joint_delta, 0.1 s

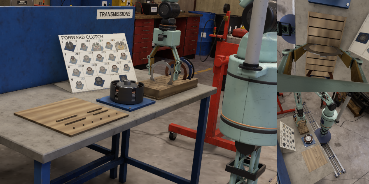R joints 6 42 139 -2 -2 -94, 530 -54 79, 0 0 -100, 100 0 0, 139. Torso joints 241. Camera -522 1673 535, 55 -79 -27, -81 -59 8

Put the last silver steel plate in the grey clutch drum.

R500454499531548469490
